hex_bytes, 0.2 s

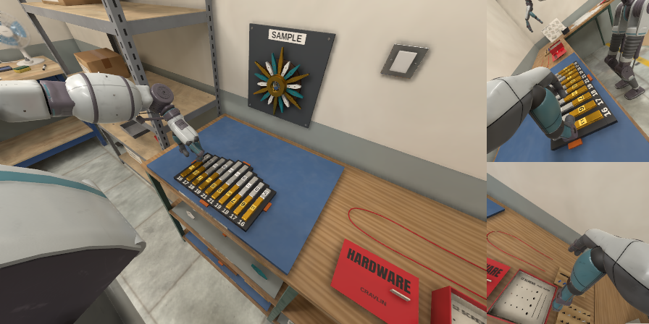R 607 300 11, 0 100 0, 63 0 78, 119, tips 21 -14 152, 30 130 154, 6 130 155. L -203 515 552, 12 99 -7, -80 14 59, 30, tips 24 -23 137, 24 -93 138, 9 -55 92. Base. Head 39 44. Camera 619, 0 70 72, 100 0 0

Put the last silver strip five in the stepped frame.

80080080080080080000080080080080080080080080080095C79474F800800800AFE7EF81481A7F77DE82A800800800800800800800800
